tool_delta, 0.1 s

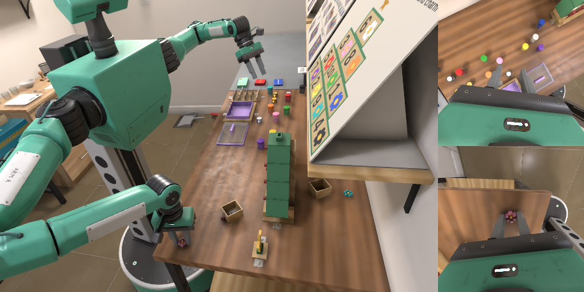R -210 681 476, 0 100 0, -100 0 4, 27. L 103 460 1098, 31 86 -40, -80 0 -60, 40. Base. Camera 697, -9 59 80, 99 14 0

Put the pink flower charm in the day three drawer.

R497493484500500496473 L500500500 B500500500
